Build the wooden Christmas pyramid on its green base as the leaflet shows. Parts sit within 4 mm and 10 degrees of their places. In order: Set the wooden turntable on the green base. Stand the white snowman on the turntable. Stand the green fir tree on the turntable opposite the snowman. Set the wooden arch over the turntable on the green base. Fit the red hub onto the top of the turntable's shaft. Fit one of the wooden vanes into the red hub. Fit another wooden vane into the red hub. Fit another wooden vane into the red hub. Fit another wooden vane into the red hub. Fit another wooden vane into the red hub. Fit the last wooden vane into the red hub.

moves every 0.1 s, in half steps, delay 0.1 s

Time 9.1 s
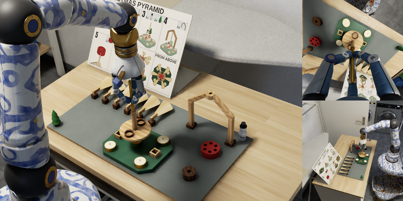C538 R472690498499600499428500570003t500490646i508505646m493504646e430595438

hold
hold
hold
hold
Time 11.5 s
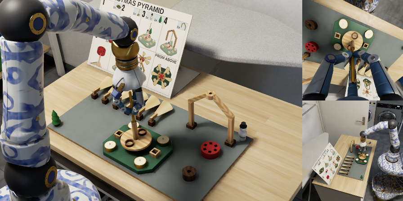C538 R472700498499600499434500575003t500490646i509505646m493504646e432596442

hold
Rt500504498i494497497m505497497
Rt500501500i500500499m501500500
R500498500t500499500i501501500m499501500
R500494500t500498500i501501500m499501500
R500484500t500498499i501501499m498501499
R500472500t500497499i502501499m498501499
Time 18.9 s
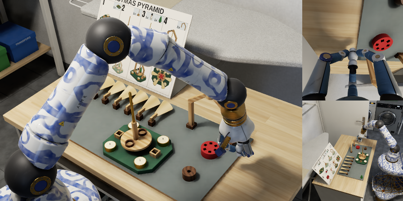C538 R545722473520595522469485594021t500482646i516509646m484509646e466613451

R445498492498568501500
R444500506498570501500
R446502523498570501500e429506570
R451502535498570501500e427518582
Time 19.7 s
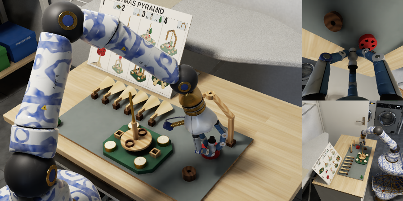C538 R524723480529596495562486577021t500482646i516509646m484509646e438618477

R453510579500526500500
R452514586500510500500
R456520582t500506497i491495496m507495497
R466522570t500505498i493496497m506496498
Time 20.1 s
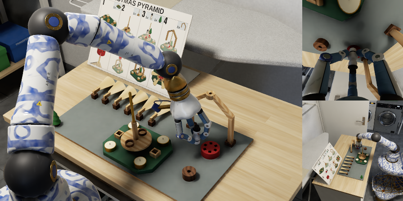C538 R515725496528596490573486566021t500482646i516509646m484509646e428626486

R480520546
R490518524m506496497
R496512509
hold
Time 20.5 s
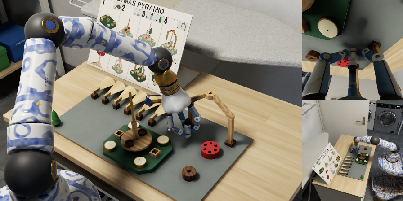C538 R510729505528596490573486566021t500482646i516509646m484509646e426629488

hold
hold
hold
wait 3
R501510497500502496500e491512509
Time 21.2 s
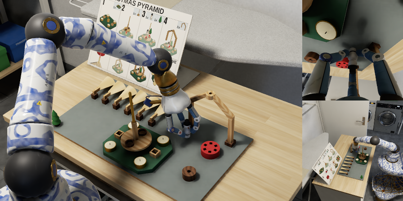C538 R510730505528596490573486567021t500482646i516509646m484509646e426629488

R502518495499502494500
R500520496
R499516498499500498500
R500508500499500498500
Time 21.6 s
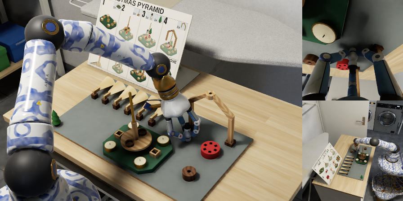C538 R511733504530595489573484566021t500482646i516509646m484509646e425632490

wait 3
Rt500503499i497498499m503498499
R500498500t500499500i499500500m501500500
Ri501500500m499500500
R498498501t500498500i501501500m499501500
Rt500498500i502501500m498501500
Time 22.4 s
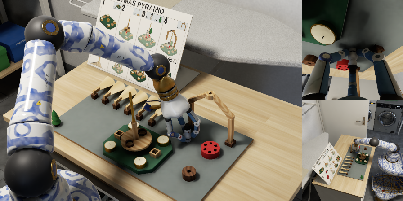C538 R511733504531595489573484566024t500480647i517510647m482509647e425632490

R498494501t500497500i502502500m497502500
R496482500t500492500i507504500m493504500
R492470502t500487500i512507500m488507500
R489458504t500485500i514508500m487508500
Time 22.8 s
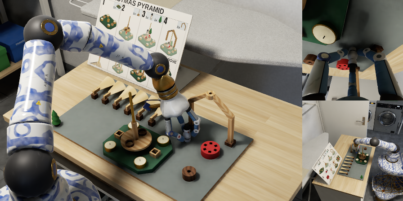C538 R510731505531595489573484566034t500474647i521512647m478512647e423630489

R490456503500498500500t500489500
R496462500502490499500
R501474497503478498500
R503480496508456498500m499501500
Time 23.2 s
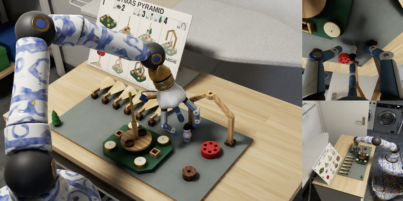C538 R508723505532595492570483569060t500461647i533519647m467519647e421624485

R503482494510438497500
R505484493512428498500e557424413
R506484494513426499500e574432403
R509482495514430501500e578446406
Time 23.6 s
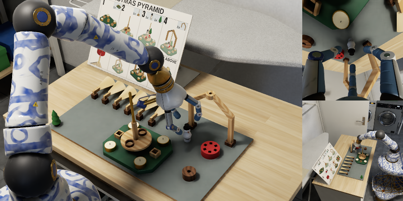C538 R509719505532594513533476591062t500461647i534520647m467519647e432609468

R508484493513440502500e570466420
R507490496508456502500e550482447
R505498497505474502500
R503500498503488501500
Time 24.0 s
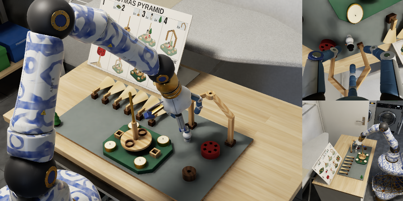C538 R511717504523592531498469595062t500461647i534520647m467519647e443604456

R502500499
hold
hold
hold
hold
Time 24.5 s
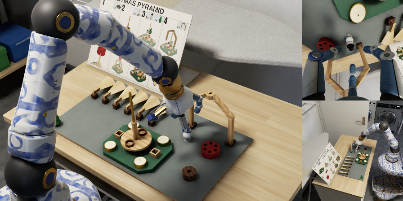C538 R511717504522592532495468595062t500461647i534520647m467519647e444604456

hold
R500518500500494500500t500506500i495497500m505497500
R501538497500488500500t500512500i490494500m510494500
R503558496501486502500t500512500i489494500m510494500
R501566497501486502500t500502499i497498499m503498499
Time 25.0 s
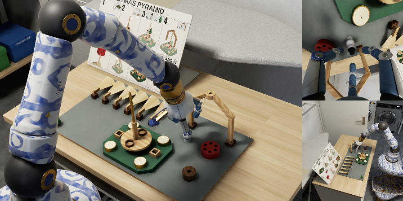C538 R511724504520592534489468594044t500471647i526515647m474515647e449607456

R500558500500490500500t500506498i493496497m507496497
R500538500t500503500i497498500m503498500
R500518500500498500500t500504499i496497499m504498499
Rt500505499i494496499m506497499
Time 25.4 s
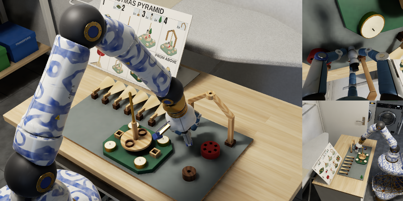C538 R511733504518592534484468594034t500475646i522512646m478512646e457611457

Rt500499501i501500501m499501501
Rt500502500i498499500m502499500
Rt500497501i503502501m497501501
Rt500501501i499500501m500499501
Rt500503501i497499501m502498501
Rm503498501
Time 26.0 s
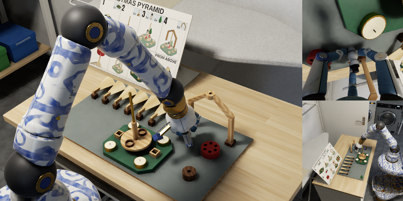C538 R511733504518592534484468594032t500476647i520512646m479512646e457611457

Rt500506500i496497500m504498500
Rt500506500i495497500m505498500
Rt500501499i499499499m502500499
Rt500503498i495497497m505497497
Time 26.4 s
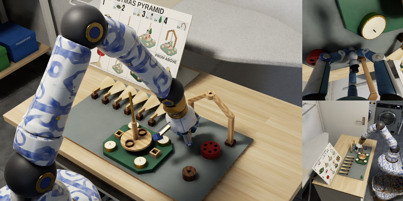C538 R511733504518592534484468594023t500481647i517510647m483510647e457611457

Rt500506496i491494495m509494495
Rt500509496i489494494m511493494
Rm510494495
hold
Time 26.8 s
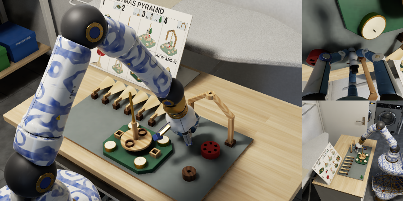C538 R511733504518592534484468594021t500481646i516509646m484509646e457611457

Ri490495496
hold
R500498500
R500486500
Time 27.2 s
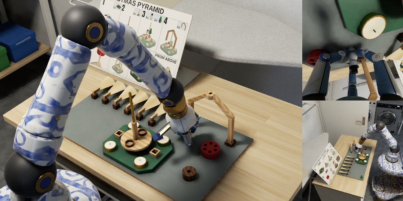C538 R511733504518592534484468594021t500482646i516509646m484509646e457611457

R499470498
R496454497500502500500
R493442492500506500500
R482432471500518500500
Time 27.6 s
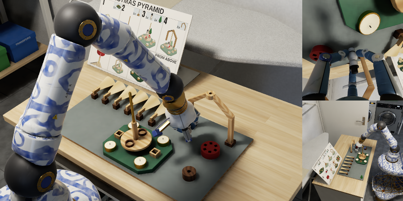C538 R511726503518592534485468594021t500482646i515509646m484509646e450606455

R466428448500532500500
R451438429500544500500
R443454422499548498500
R445470430497544499500
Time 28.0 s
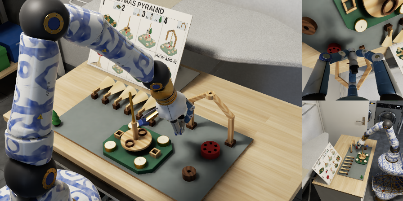C538 R503712492526592530508467594021t500482646i515509646m484509646e434597443

R449480442498538501500
R452488451498534501500
R446494466498530501500e488488429
R444500481498528501500
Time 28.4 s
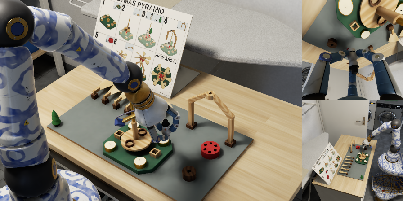C538 R492708480533592522532468589021t500482646i515509646m484509646e426593429

R445502492497528499500
R441502501499532498500
R425506517501540497500
R411514534499544498500
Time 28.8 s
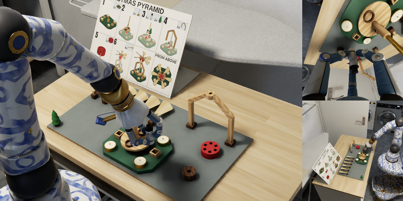C538 R480709479537592514550468580021t500482646i515509646m484509646e427593422

R417522544500538500500
R436524545501528502500
R466522533501516502500
R488518523
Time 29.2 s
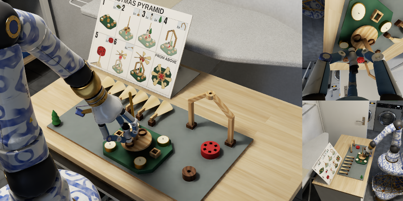C538 R465713487540592504568467566021t500482646i515509646m484509646e418594437

R497510511
R499504503
hold
hold
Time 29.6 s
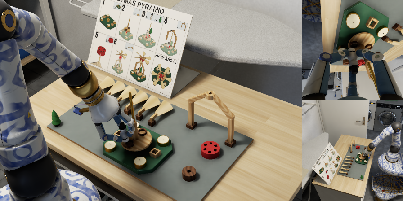C538 R464715489540592504569468565021t500482646i515509646m484509646e417595440

hold
hold
hold
R507502508498508501500
R512506514497514502500
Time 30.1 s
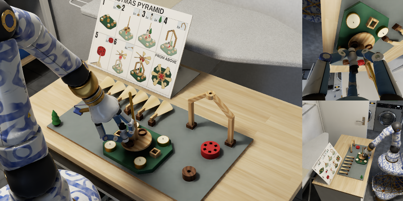C538 R464715489539592503570468564021t500482646i515509646m484509646e416595441

R512514516496518505500
R510520513497516504500
R507522508499510503500
R504520503i490494495
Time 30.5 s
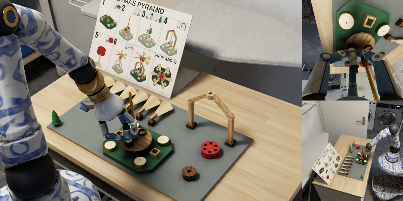C538 R466719492537593497577471557021t500482646i515509646m484509646e415599450

R502516499
R500512500500500500500
R500508500
hold
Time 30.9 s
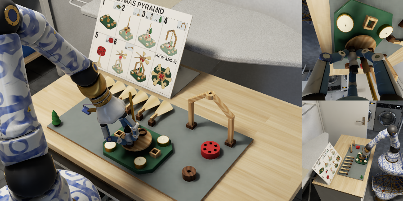C538 R466722492537593496577471557021t500482646i516509646m484509646e414600453

R500500500
hold
Rt500506498i493495497m507496497
Rt500502499i497498499m502499499
Rt500499500i501500500m499500500
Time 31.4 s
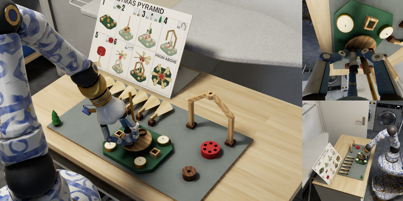C538 R466722492537593497577471557021t500481646i516509646m483509646e414600453

Rt500499500i501501500m499501500
Rt500498500i502501500m499501500
Rt500498500i502501500m498501500
Rt500495500i504503500m496502500
Ri504503500m496503500
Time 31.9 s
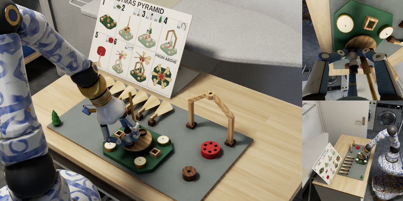C538 R466722492537593497577471557028t500478646i518510646m481510646e414600453

Ri504502500
hold
Rt500499500
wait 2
R500498500t500494500i505503500m495503500
R498496501t500489500i510506500m490506500
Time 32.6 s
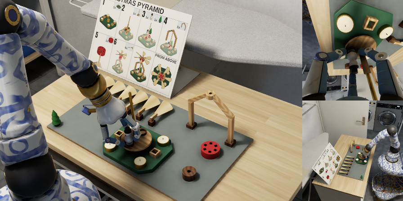C538 R466722492537593497577471557036t500474646i522513646m478513646e414600453

R494484501t500488500i511507500m489506500
R488472500i508505500
R486460499
R482456501
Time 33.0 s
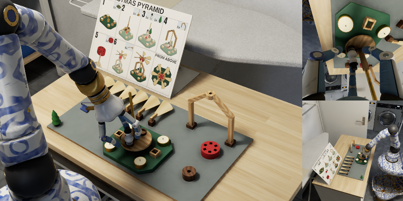C538 R465718492537593497577471557060t500462647i533519647m467519646e415597447

R480454505
R474458510
R453472526497498502500
R430488544493494504500
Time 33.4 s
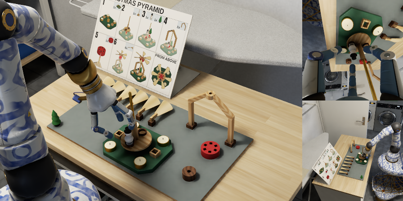C538 R460709494537593497577471557062t500461647i534519647m466519646e416595440

R413500558490492506500
R405504565486488508500
R405508567484486509500
R405508572485488511500
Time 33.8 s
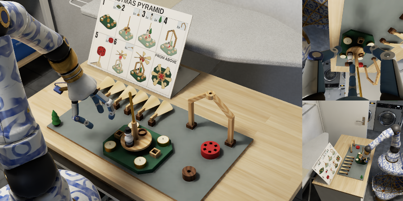C538 R441709505533594491574480564062t500461647i534519647m466519646e408599450

R408508572485488511500
R409508574484486509500
R408510572486486508500
R407512571486488508500
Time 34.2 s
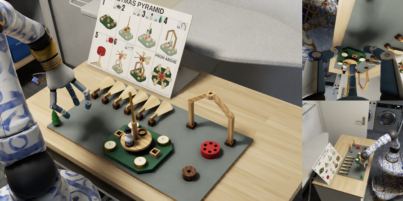C538 R422710520529594483568492573062t500461647i534519647m466519646e400608464

R416514563488490507500
R430518555491492505500
R454520537
R474518519499498503500
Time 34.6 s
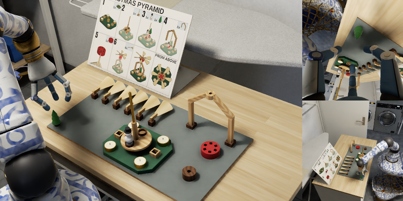C538 R405713532527594477564500577062t500461647i534519647m466519646e394619474

R491512508
hold
hold
hold
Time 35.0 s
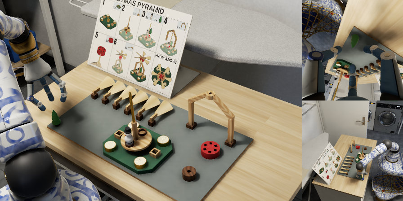C538 R403715534526594477563501577062t500461647i534519647m466519646e394620476

hold
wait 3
R500514496t500505500i495497500m504498500
R498534492502500499500t500511500i490494500m509495500
R498558492t500512500i490494500m510495500
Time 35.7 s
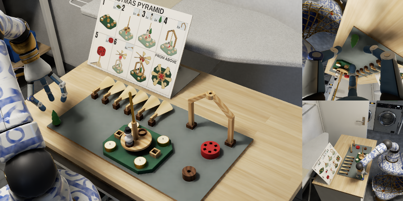C538 R403717533526594478563501577058t500463647i532518647m467518646e394621476

R499570494t500511500i490494500m510495500
R501558497t500505500i496498500m504498500e484526516
R499538498t500504500i496498500m504498500e487518510
R499518498t500501500m501499500
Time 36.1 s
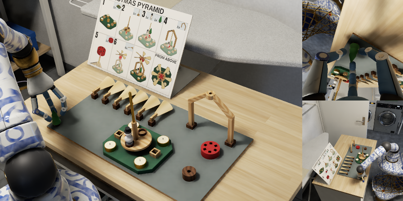C538 R402730532527594478563500577035t500475647i522513647m477513646e391626479

R500506500t500505498i494496498m505497498
Rt500501500i499500500m499500500
Rt500503499i496498499m504498499
Rt500500501i499500501m500500501
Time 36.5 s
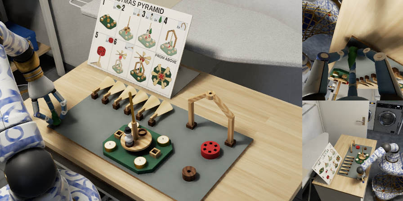C538 R402731532527594478563500577029t500478646i519511646m479512646e391626479

Rt500503501i497498501m506497501
Rt500503501i497498501m508495501
Rt500504500i496497500m505497500
Rt500506500i495497500m505497500
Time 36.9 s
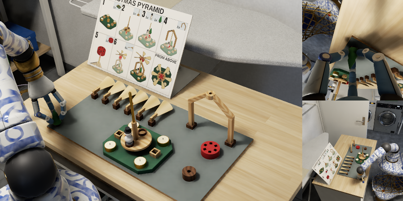C538 R402731532527594478563500577022t500481647i517510647m484509647e391626479

Rt500504499i495497498m503498498
Rt500507497i491495495m508496496
Rt500509495i487493492m512493493
Rt500506497i491495495m508495496
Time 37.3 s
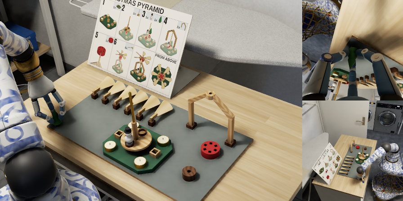C538 R402731532527594478563500577020t500482647i516509647m485509647e391626479

hold
hold
R500484500t500506497m507496496
R502470499
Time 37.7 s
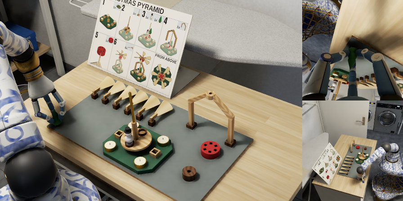C538 R402731532527594478563500577019t500482647i516509647m485509647e391625479

R508456498
R522452494500504500500
R552452487500516500500
R581458477500528500500
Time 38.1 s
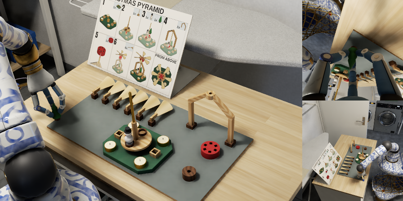C538 R405722532526594478565500576020t500482646i515509647m485509646e394620475

R601466475500538500500
R606472473499542498500
R608478472499546498500
R607480470499546498500
